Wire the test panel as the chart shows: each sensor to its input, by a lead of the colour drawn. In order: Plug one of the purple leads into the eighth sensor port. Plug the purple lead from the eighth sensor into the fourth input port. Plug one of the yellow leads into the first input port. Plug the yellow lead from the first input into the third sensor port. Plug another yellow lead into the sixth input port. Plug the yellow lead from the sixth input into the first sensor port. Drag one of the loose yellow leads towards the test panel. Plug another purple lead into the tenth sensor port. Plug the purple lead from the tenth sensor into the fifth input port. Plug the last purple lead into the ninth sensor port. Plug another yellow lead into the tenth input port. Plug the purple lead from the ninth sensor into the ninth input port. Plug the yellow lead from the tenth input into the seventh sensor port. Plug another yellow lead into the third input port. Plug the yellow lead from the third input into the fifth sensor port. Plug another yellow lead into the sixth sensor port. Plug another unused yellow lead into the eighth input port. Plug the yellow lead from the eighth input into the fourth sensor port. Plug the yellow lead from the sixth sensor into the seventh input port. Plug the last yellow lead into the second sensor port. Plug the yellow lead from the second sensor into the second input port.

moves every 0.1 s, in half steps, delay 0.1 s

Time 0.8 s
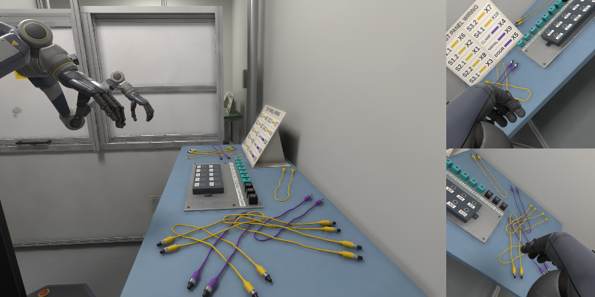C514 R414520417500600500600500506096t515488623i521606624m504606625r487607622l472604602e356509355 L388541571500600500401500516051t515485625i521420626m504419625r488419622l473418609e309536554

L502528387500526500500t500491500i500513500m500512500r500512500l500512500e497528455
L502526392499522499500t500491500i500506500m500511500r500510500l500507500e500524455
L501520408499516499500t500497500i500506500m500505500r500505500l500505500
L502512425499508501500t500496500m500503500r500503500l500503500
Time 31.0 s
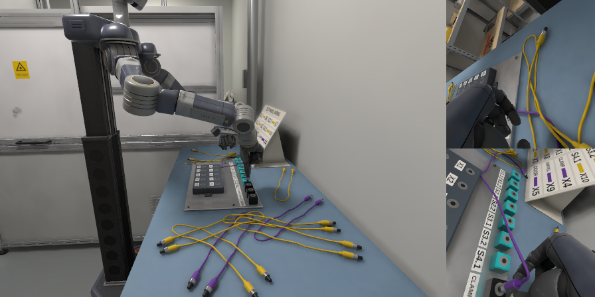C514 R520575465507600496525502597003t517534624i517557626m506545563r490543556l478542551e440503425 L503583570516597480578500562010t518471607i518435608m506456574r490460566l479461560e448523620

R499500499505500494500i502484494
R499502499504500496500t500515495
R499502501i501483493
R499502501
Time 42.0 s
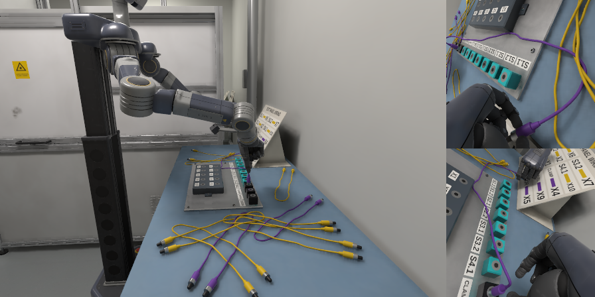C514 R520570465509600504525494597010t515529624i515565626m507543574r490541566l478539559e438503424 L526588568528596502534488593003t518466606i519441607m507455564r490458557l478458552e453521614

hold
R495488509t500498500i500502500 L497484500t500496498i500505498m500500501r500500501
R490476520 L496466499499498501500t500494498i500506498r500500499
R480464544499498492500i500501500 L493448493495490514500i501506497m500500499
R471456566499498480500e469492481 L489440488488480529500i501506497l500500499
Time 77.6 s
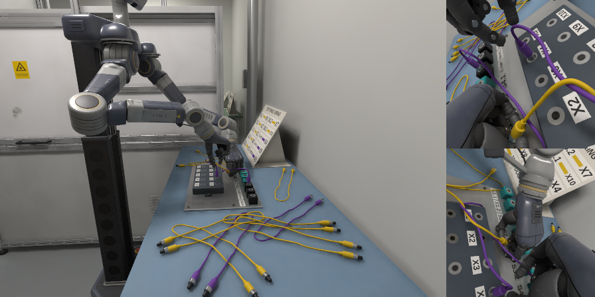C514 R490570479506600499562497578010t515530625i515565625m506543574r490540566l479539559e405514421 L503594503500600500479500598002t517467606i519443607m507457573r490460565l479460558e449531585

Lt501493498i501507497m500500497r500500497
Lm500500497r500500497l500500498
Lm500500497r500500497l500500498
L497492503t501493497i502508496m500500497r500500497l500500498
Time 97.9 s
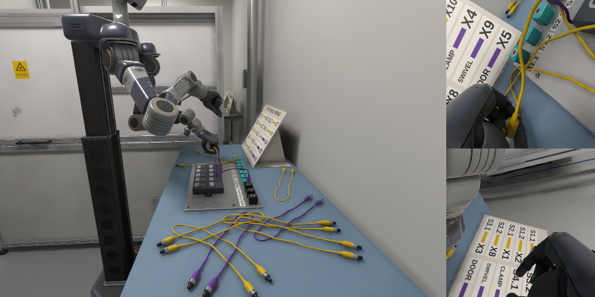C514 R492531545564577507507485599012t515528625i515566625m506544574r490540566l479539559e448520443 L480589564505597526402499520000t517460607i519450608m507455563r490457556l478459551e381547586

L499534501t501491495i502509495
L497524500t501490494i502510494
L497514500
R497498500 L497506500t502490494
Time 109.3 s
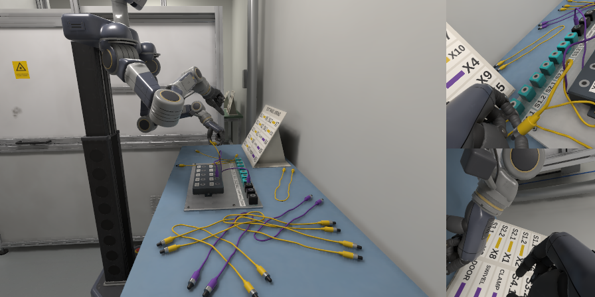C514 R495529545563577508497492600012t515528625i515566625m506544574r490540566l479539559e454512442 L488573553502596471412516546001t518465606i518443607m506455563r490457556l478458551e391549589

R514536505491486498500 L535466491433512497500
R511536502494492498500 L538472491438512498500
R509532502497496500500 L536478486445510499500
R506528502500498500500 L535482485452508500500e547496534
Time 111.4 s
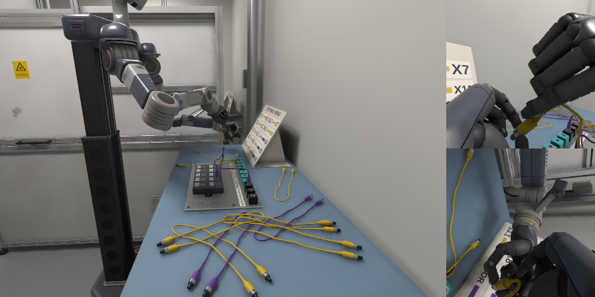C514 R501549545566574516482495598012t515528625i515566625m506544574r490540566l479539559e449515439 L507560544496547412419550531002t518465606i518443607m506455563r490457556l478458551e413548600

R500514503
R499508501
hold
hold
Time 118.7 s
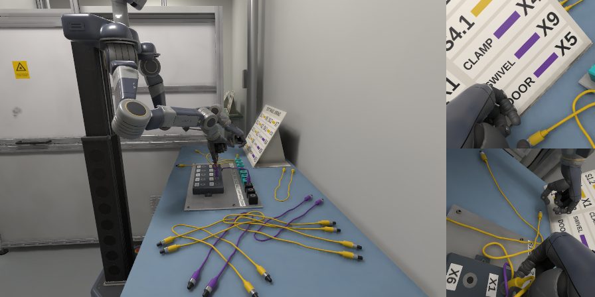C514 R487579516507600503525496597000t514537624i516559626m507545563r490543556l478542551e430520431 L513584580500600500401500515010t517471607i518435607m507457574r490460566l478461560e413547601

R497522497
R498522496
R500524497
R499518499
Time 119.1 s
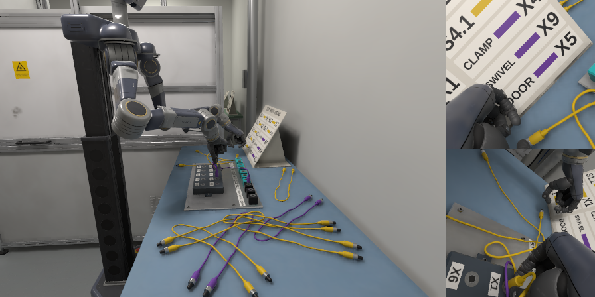C514 R487580516507600503525495597000t513538624i516559625m507546563r490543556l478542551e430520431 L513584580500600500401500515010t517471607i518435607m507457574r490460566l478461560e414548602

hold
R487506499500498503500
Rt507513494i504479490
hold
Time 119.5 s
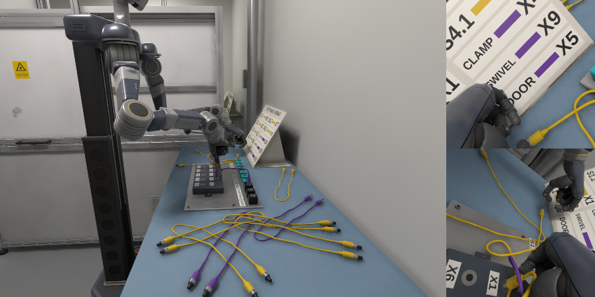C514 R488582516506600503525495597000t510549620i516555624m507545563r490543556l478542551e430521431 L514584580500600500401500515010t517471607i518435607m507457574r490460566l478461560e413548602

hold
hold
R487502497t508512495
Rt507505498i502486494m500500502r500499502l501499501
Rt506491503i500499499m500498507r500499504l501499503
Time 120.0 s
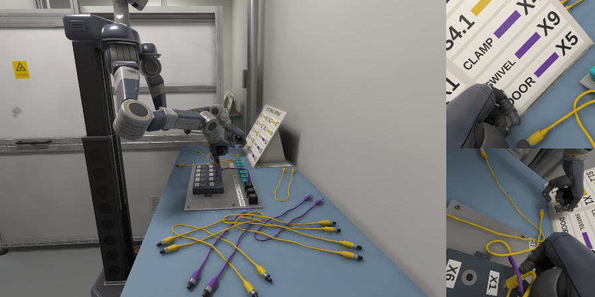C514 R488582516507600504525495597000t510549620i517555624m507545563r490543556l478542551e430521431 L514584580500600500401500515010t517471607i518435607m507457574r490460566l478461560e413548601

Rt506482505i499508501m500499507r500497507l501498504
R489502498t505482504i499509501m500499504r500498507l501498507
Rt506483504i499508501m500500502
Rm500500502
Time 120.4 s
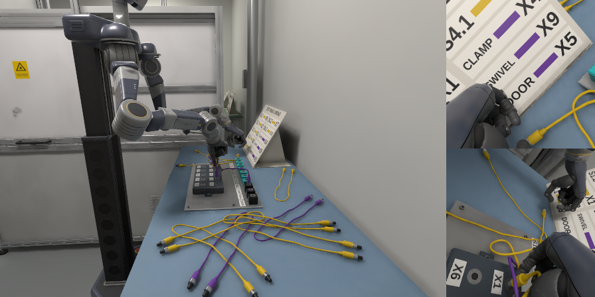C514 R487582516506600503525496597007t515532624i515564625m507544570r490540564l479539558e430521431 L513584580500600500401500515010t517471607i518435607m507457574r490460566l478461560e413548601

Rt500498500i500501500r500500502l500500501
Ri500499500m499500503r500500501
R499496501m499500503
R499494501t500501500
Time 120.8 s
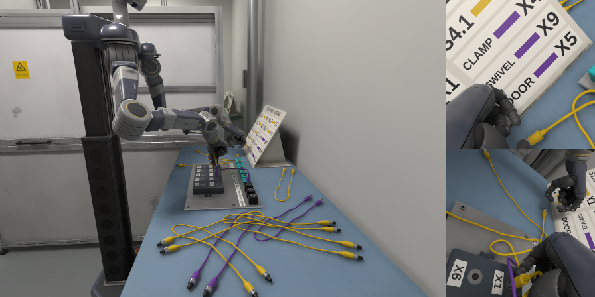C514 R487582516506600503525496597012t515528624i515566626m506544573r490540566l479539559e430521431 L514584580500600500401500515010t517471607i518435607m507457574r490460566l478461560e413548601

R497494500m500500501
hold
hold
hold
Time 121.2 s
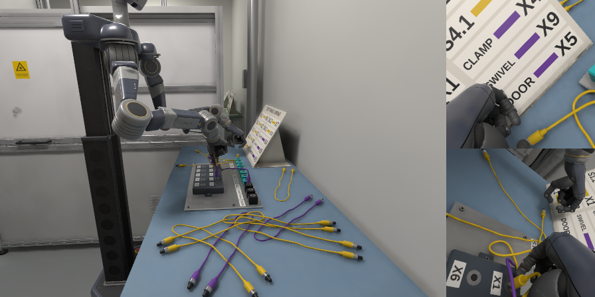C514 R487581516506600503525496597011t515529624i515565626m506544574r490540566l479539559e430520431 L514584580500600500401500515010t517471607i518435607m507457574r490460566l478461560e413548601

Ri500499500
R499498501499500499500
R497494503496500496500
R496490504493500493500
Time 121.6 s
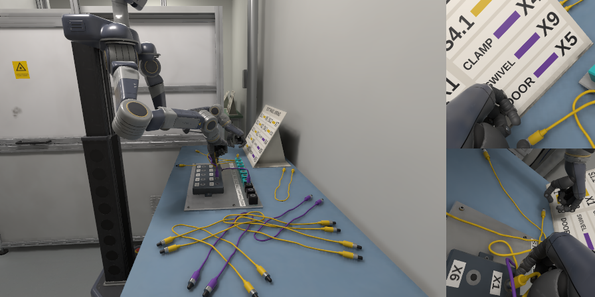C514 R487581516507600502525496597010t515529625i515564626m506544574r490540566l479539559e430520431 L514584580500600500401500515010t517471607i518435607m507457574r490460566l478461560e413548601

R496488504493500493500
R496488507493500493500
hold
hold
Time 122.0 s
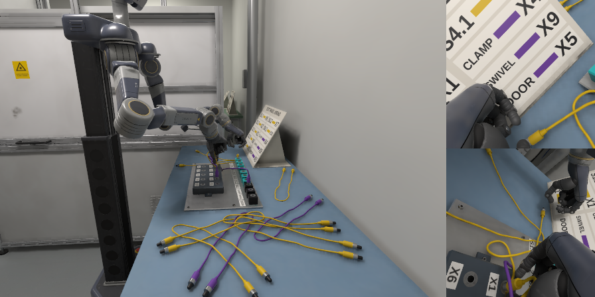C514 R487579517511599497525500597010t515529625i515564626m506544574r490540566l479539559e432519431 L514584580500600500401500515010t517471607i518435607m507457574r490460566l478461560e413548601

Rt500501500i500498500
Rt500505500i501494500
Ri501494500
Rt499505500i500493500
Ri500495500
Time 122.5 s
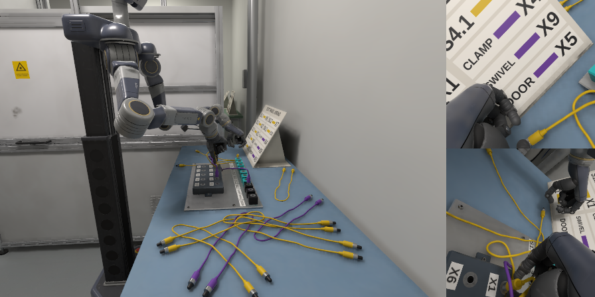C514 R487579517511599497525501597005t515532625i516560626m506544574r490540566l479539559e432519431 L514584580500600500401500515010t517471607i518435607m507457574r490460566l478461560e413548601

Rt501511497i502488496m500500499r500500499l500500499
Rt502522492i504478491m500500497r500500497l500500497
Rt503529488i505471486
Ri505472487m500500497r500500497l501500497
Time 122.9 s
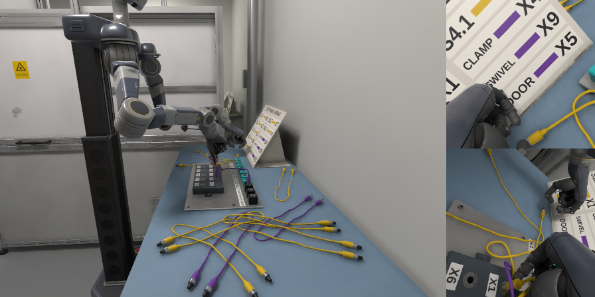C514 R487579517511599497525500597002t515534625i516557626m506544573r490540565l479539558e432519431 L514584580500600500401500515010t517471607i518435607m507457574r490460566l478461560e413548601

Rt503527489m500500497r500500497
Rm500500497r500500497l501501498
Rm500500497r500500497l500501498
hold
Rm500500497r500501497l500500498
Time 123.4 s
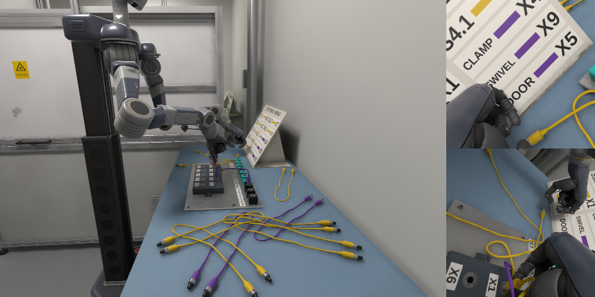C514 R487579517511599497525500597001t515535625i516557626m506544569r490540560l479540555e432519431 L514584580500600500401500515010t517471607i518435607m507457574r490460566l478461560e413548601

hold
Rm500500497l500501498
hold
Rm500500497r500501499
R499498499501500501500
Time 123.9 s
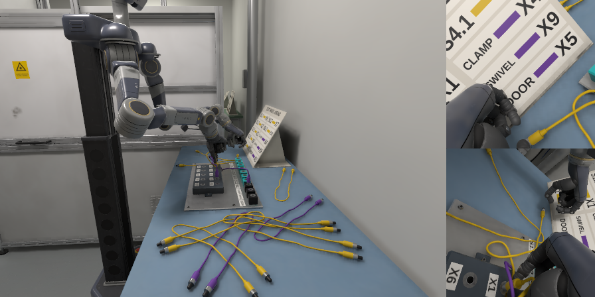C514 R487579517511599497525500597001t515535625i516557626m506544565r490541557l478541552e432519431 L514584580500600500401500515010t517471607i518435607m507457574r490460566l478461560e413548601

R500498500502500504500
R500500500502500504500m500501499r499502499l500501499
R500502500
R500504500
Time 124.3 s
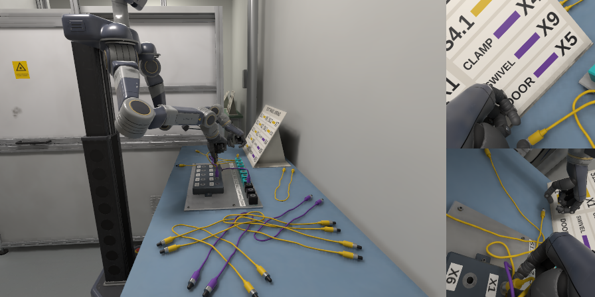C514 R487579517509600498525500597001t515535625i516557626m506545563r490542556l478542551e432519431 L514584580500600500401500515010t517471607i518435607m507457574r490460566l478461560e413548601

R499510499
R499514499
R499516499499500501500
R499518499
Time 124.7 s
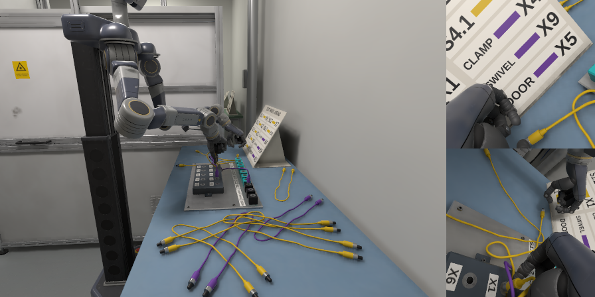C514 R487579517509600499525499597001t515535624i516557626m506545563r490543556l478542551e432519431 L513584580500600500401500515010t517471607i518435607m507457574r490460566l478461560e413547601

R499520499
R497520497
R497520497
hold
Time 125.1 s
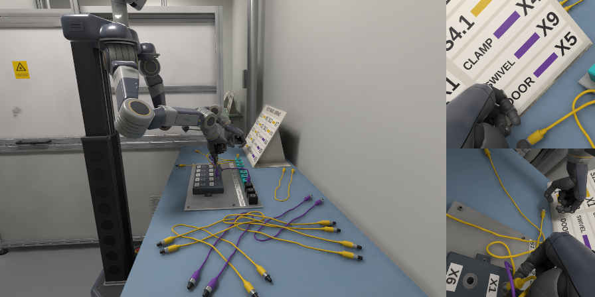C514 R487580517509600499525499597001t514535624i516557626m506545563r490543556l478542551e432520431 L513584580500600500401500515010t517471607i518435607m507457574r490460566l478461560e414547602

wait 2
R498518496
R498518493
R498520493
R498522496
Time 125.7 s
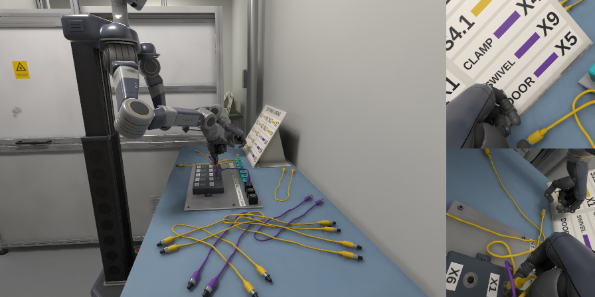C514 R487580517509600499525499597001t514535624i516557626m506545563r490543556l478542551e432520431 L513584580500600500401500515010t517471607i518435607m507457574r490460566l478461560e414548602

hold
hold
R493512496
Rt507515493
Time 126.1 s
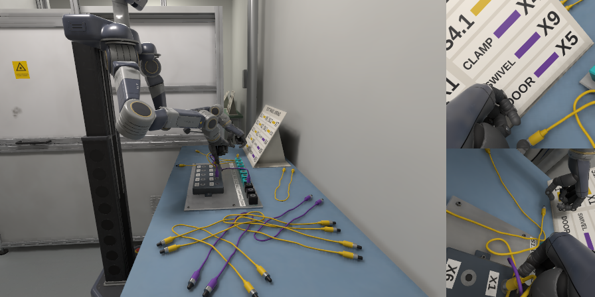C514 R489582517509600499525499597000t511546620i517553625m506545563r490543556l478542551e432520432 L514584580500600500401500515010t517471607i518435607m507457574r490460566l478461560e414548602

hold
hold
R488504495t507514494
R488502495
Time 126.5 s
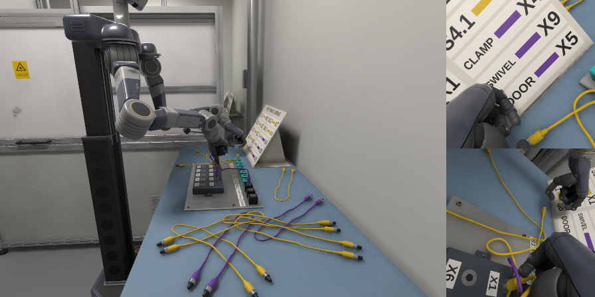C514 R489582517509600499525499597000t511547620i516553625m506545563r490543556l478542551e432520432 L514584580500600500401500515010t517471607i518435607m507457574r490460566l478461560e413548601

Rt506507498i503484493m500499503r500499502l500499501
Rt505493502i500499498m500500504r500498506l501498506
Rt505484504i499510500m500499509r500499506
Rt505483503i499511500m500499505r500499504l501498506
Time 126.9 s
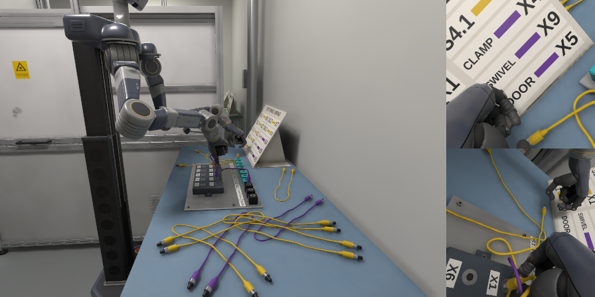C514 R488582517509600498525499597000t511544621i516555625m506545566r490541560l478540554e432520432 L514584580500600500401500515010t517471607i518435607m507457574r490460566l478461560e413548601

Rt506485503i499510501m500500503r500500502l500499504
Ri499505500m500500502r500500502
Rt500499500i499500500r500500502
Ri500498500m500500503r500500502
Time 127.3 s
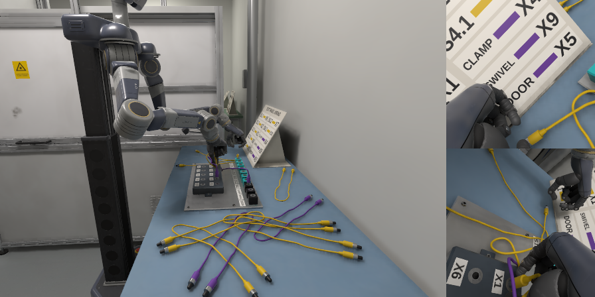C514 R487582516508600498525500597012t516528625i515566625m506544572r490541564l478539559e431520431 L513584580500600500401500515010t517471607i518435607m507457574r490460566l478461560e413548601

R500494500t499501500m500500503
R499488501r500499501
R497480500m500499501r500499501
R497472500t500501500
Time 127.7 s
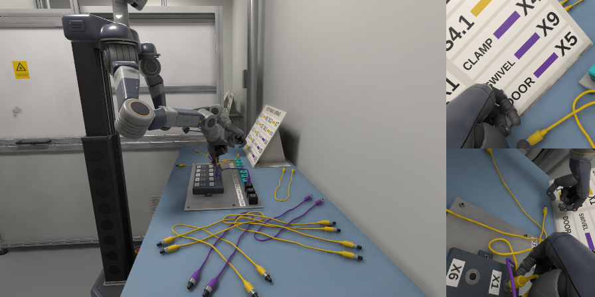C514 R487581516508600498525500597011t515529624i515564625m506544575r490541565l478539559e432520431 L514584580500600500401500515010t517471607i518435607m507457574r490460566l478461560e413548601

R499466501e509482492
R499466501
R497472500
R497482500
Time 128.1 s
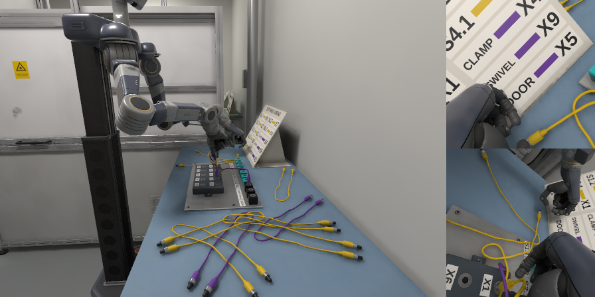C514 R487574516508600498525500597009t515529624i515564625m507543575r490540566l478539559e433517430 L514584580500600500401500515010t517471607i518435607m507457574r490460566l478461560e413547601

R499490501
hold
hold
hold
R497504500
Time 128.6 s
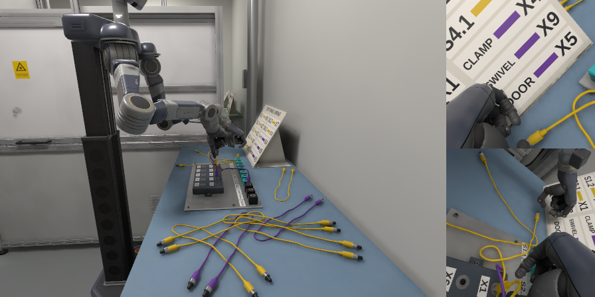C514 R487572516508600498525500597009t515529624i515564625m507543575r490540566l478539559e434516429 L514584580500600500401500515010t517471607i518435607m507457574r490460566l478461560e413547601

R497508500
R496514502500500497500
R496518502501500496500
R496520502501500496500
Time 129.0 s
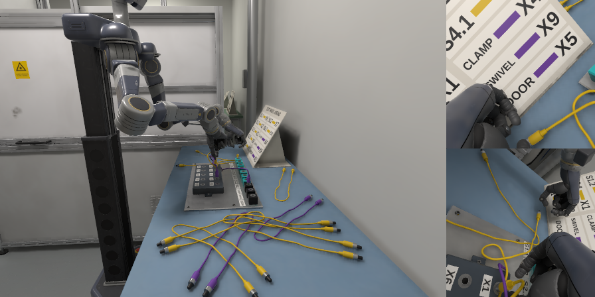C514 R487575516509600498525500597009t515529624i515564625m507543575r490540566l478539559e433517430 L514584580500600500401500515010t517471607i518435607m507457574r490460566l478461560e413547601

R495520503500500497500
R497514503500500497500
R499510501500500497500
hold
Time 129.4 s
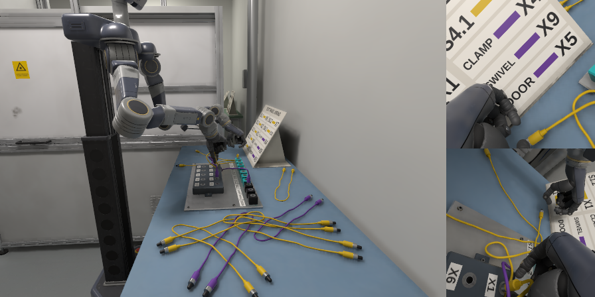C514 R487578517512599498524499597009t515529624i515564625m507543575r490540566l478539559e431519430 L514584580500600500401500515010t517471607i518435607m507457574r490460566l478461560e413547601

hold
Rt499504500i500496500
Rt500505500i501495500
Rt500505500i501495500
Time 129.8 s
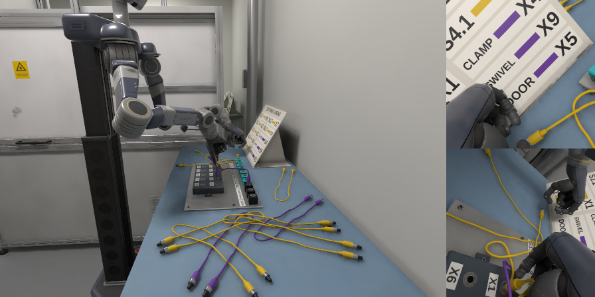C514 R487579517512599498525499597006t515531625i515562626m507543575r490540566l478539559e431519430 L514584580500600500401500515010t517471607i518435607m507457574r490460566l478461560e413547601

R497500500t500505500i500495500
Rt500500499
Rt501511497i501490497m500500498r500500499l501500499
Rt502521493i503480492m500500497r500500497l501500497
Rt503528489i505474488m500500497
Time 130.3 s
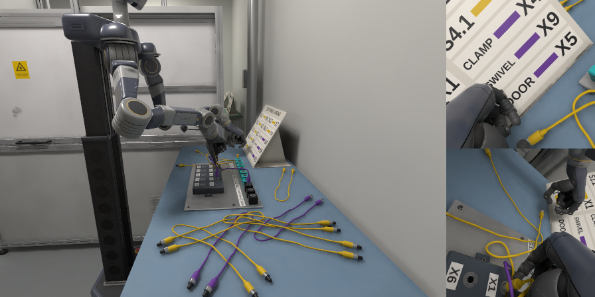C514 R487579517512599498525499597002t515533624i516558626m507543574r490540566l479539559e430519430 L514584580500600500401500515010t517471607i518435607m507457574r490460566l478461560e413547601

Rm500500497r500500497l501500497
Rm500500497r500500497
Rm500500497l501501498
Rm500500497r500500497l500500498
hold
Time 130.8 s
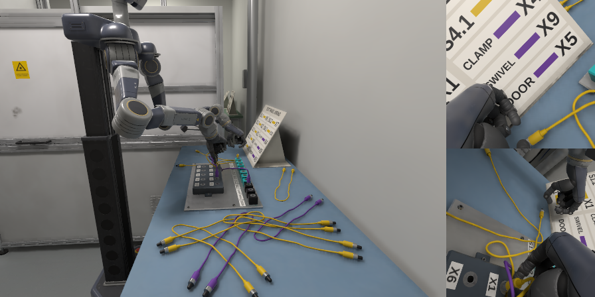C514 R487579517512599498525499597000t515535624i516558626m507544569r490540561l479540555e430519430 L514584580500600500401500515010t517471607i518435607m507457574r490460566l478461560e413547601

R497496500i505474488m500500497r500501497l500500498
R499494501
R499490501m500500497l500501499
R497486500
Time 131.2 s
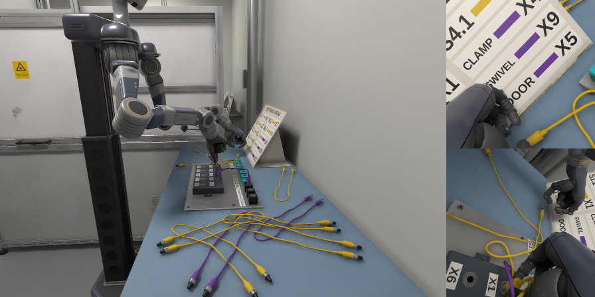C514 R487579517512599498525499597001t515535624i516558626m507544566r490541558l479540552e431519430 L514584580500600500401500515010t517471607i518435607m507457574r490460566l478461560e413547601

R497484500t503527489m500500497r500501499l500501499
R497488500
R496496502
Rm500501499r499501499l500501499
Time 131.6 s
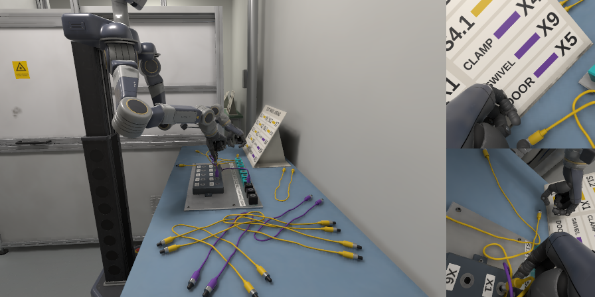C514 R487576517512599498525499597000t515535624i516558626m507544563r490542557l478541551e431519430 L513584580500600500401500515010t517471607i518435607m507457574r490460566l478461560e413547601

hold
hold
R501500499503500508500
R505500497505500515500
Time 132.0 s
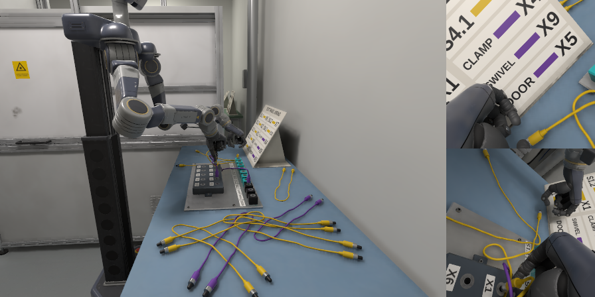C514 R487577517511599499525499597001t515535624i516558626m507545563r490542556l478542551e431519430 L514584580500600500401500515010t517471607i518435607m507457574r490460566l478461560e413547601

R513500498
R515500498
R515498498
R515498498
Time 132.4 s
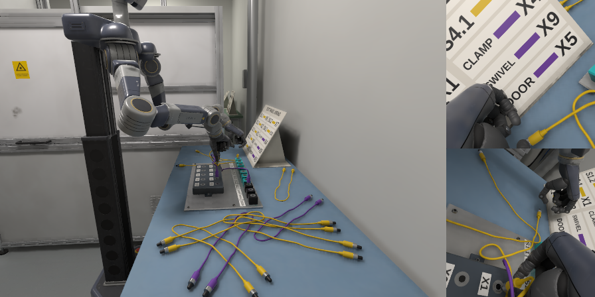C514 R490577516505600501525498597001t515535624i516558626m507545563r490542556l478542551e434518431 L514584580500600500401500515010t517471607i518435607m507457574r490460566l478461560e413547601

R511498499
R508498499
hold
R497498500
